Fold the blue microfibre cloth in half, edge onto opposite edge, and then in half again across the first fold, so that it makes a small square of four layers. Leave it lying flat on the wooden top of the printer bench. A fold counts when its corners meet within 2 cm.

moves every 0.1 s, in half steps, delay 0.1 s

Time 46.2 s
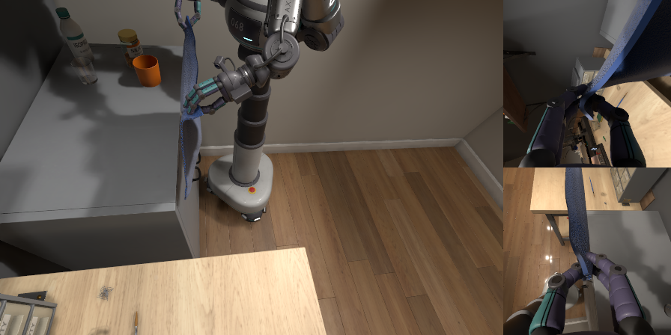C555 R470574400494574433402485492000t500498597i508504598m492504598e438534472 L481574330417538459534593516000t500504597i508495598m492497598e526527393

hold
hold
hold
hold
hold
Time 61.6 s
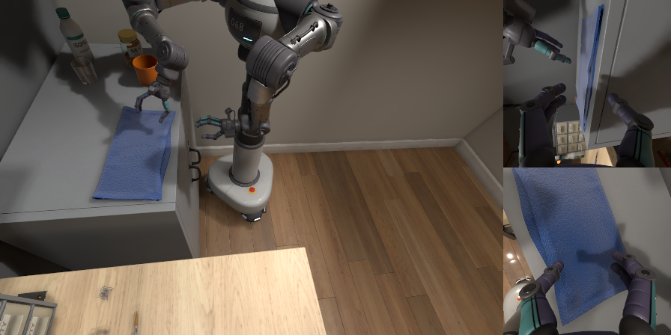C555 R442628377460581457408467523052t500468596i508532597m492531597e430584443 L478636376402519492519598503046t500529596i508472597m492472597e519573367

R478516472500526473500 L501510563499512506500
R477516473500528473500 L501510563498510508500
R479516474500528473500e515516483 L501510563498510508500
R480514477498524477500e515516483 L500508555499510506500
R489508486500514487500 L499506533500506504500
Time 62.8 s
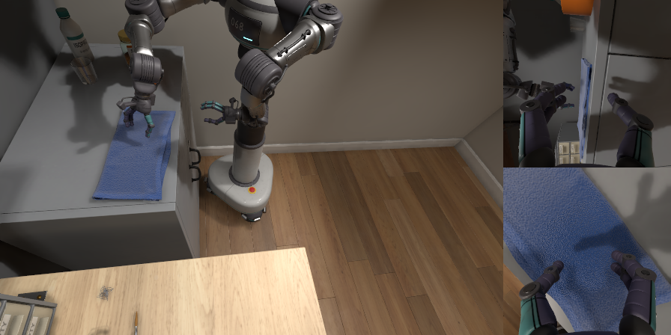C555 R435633369474591467413494549052t500468596i508532597m492531597e435588437 L479640396401511504511599500046t500529596i508472597m492472597e514584373

R502512501
R502512501
R500510500
R500510500
R502510501
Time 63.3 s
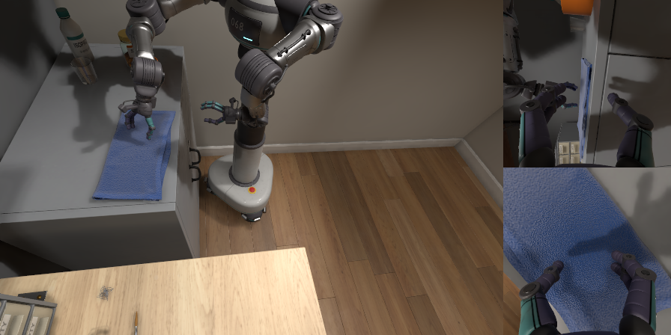C555 R435636369474591467413494549052t500468596i508532597m492531597e435589437 L479640396401511504511599500046t500529596i508472597m492472597e514584373

R499510502
R499512502
R500512500
R502510501
R502510501
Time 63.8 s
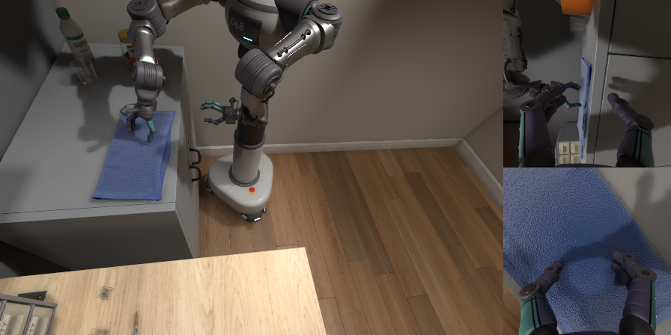C555 R435639369474591467413494549052t500468596i508532597m492531597e436591437 L479640396401511504511599500046t500529596i508472597m492472597e514584373

R500512500
R500512500
R500510500
R500498500t500499500
hold
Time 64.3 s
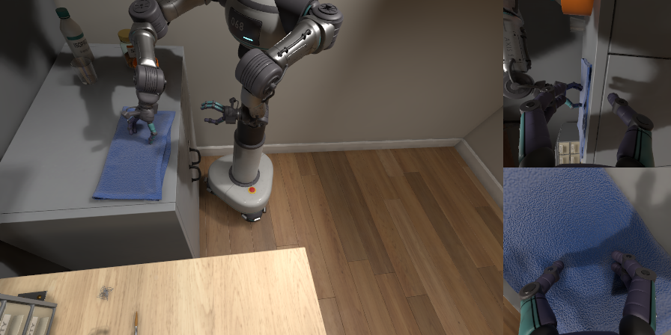C555 R435641369474591466413494549052t500468596i508532597m492532596e436592437 L479640396401511504511599500046t500529596i508472597m492472597e514584373

hold
hold
hold
hold
R515500505500504500500
R529500510499510502500
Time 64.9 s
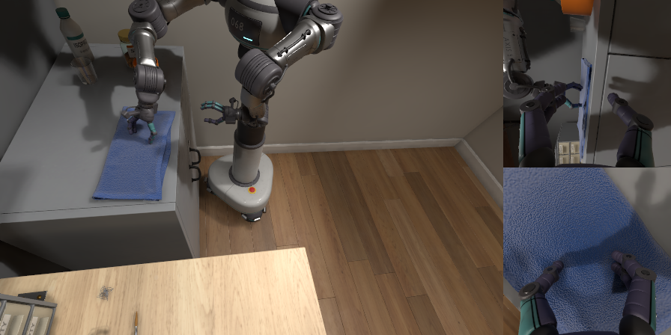C555 R436641369474591467414494550052t500468596i508532597m492532597e436591437 L479640396401511504511599500046t500529596i508472597m492472597e514584373

R535502510499514502500t500499500
R537502511500514500500
R537500511501512498500
R533500510500512500500
R522502506500508500500t500498501
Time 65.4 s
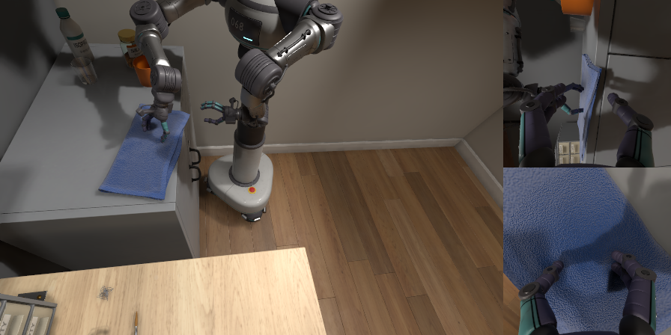C555 R445641372470591470420494560052t500468596i508532597m492532597e437592436 L479640396401511504511599500046t500529596i508472597m492472597e514584373

R507500504m500500501
R502488501
R500476500t500499500
R500464500
R500456500t500501499m500500499
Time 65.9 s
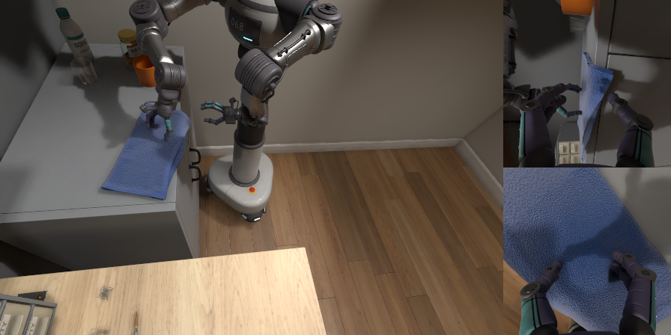C555 R446638373470591470421494562054t500466597i508532597m492532598e437591435 L479640396401511504511599500046t500529596i508472597m492472597e514584373

R500470500
hold
hold
hold
R486500529497508505500t500503500i500497500m500496500 L494508499t500504500i500497500m500497500
R472502557495514511500t500505500i500495500m500495500e471508546 L488516497
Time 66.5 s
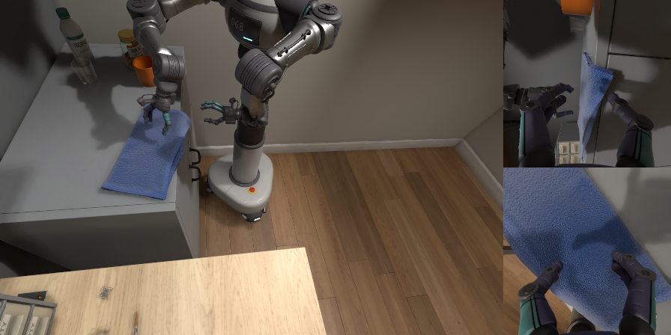C555 R446633372470591470421494561053t500467596i508532597m492532597e436588435 L479640396401511504511599500046t500529596i508472597m492472597e514584373

R466504570494516513500i500495500m500495500e468510556 L486518497t500503500i500497500m500497500
R466504570495518511500i500496500m500496500e471504555 L486518497
R467504568497518512500t500503500e475504555 L488518497
R470506566497516512500i500497500m500496500 L486516497
R478510554496512509500t500509499i500491499m500491499 L474514498497502501500
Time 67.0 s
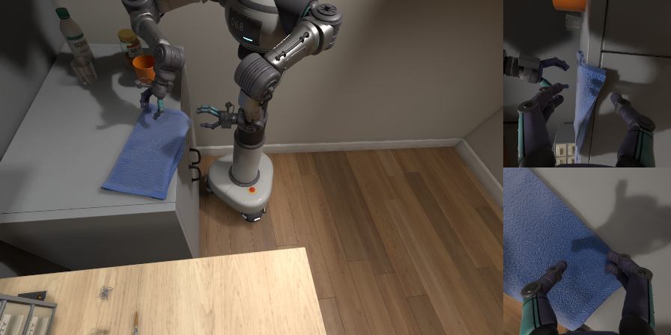C555 R438634390456585472432489573042t500473596i508526597m492526597e428590449 L475644395401510504511599500053t500532596i508469597m492469597e514588374

R486514538496510507500t500502500i500498500m500498500 L464510500
R493518523t500499500i500502500m500502500 L460506500500500500500
R497520514499502502500 L461502499t500497500i500502500m500502500
R498520508499502502500 L469496500t500494500i500505500m500505500
R499520502 L478492500i500505500
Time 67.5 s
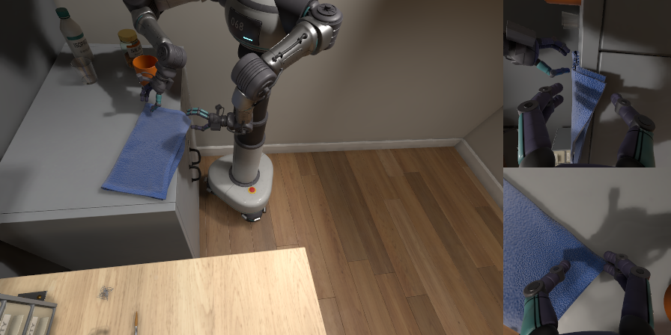C555 R434638399449582473439488578037t500475596i508524597m492524596e426591457 L466647394401510504510599500052t500532596i508469597m492469597e511589377

R501516498 L489486499i500505500m500505500
R502512501 L500482500
Lt500490499i500509499m500509499
R500504500 L502496501t500498500i500502500m500502500
Rt500499501 Lt500501500i500499500m500499500
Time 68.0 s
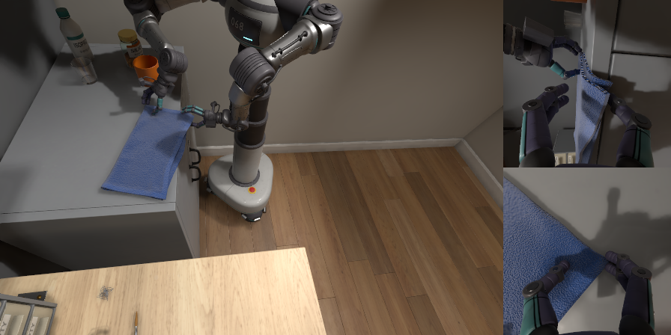C555 R434641400449582473439488579038t500475595i508525597m492525596e427593457 L463644394401510504510599500033t500522596i508478596m492478596e510586377

Rt500498501
hold
hold
R500500500t500497501 Lm500501500
R501490498 Lt500499500i500501500m500501500
R504480497 Lt500498500m500502500
